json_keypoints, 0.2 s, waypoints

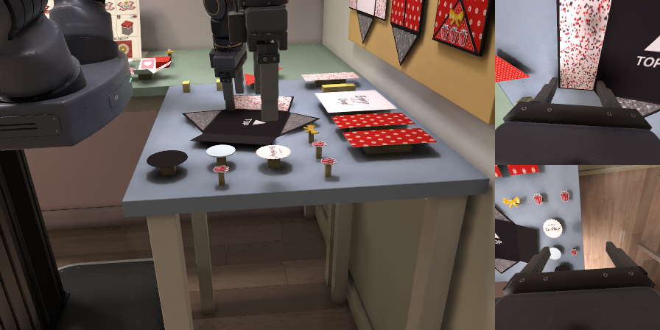R 450 -344 141, 0 0 -100, 0 -100 0, 110. L 414 74 22, 5 17 -98, -29 -94 -18, 76. Camera 399 -920 313, 3 90 -43, 100 -6 -4
{"right": {"points": [449.7, -343.9, 261.0, 449.6, -278.8, 141.1, 449.4, -408.8, 141.0]}, "left": {"points": [407.9, 52.8, 140.3, 400.2, 28.6, 13.5, 428.0, 119.0, 31.1]}}

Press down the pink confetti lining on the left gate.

{"right": {"points": [449.6, -343.8, 261.0, 449.7, -278.8, 141.0, 449.5, -408.8, 141.0]}, "left": {"points": [410.1, 55.5, 146.9, 408.0, 46.5, 24.0, 424.3, 99.6, 32.7]}}
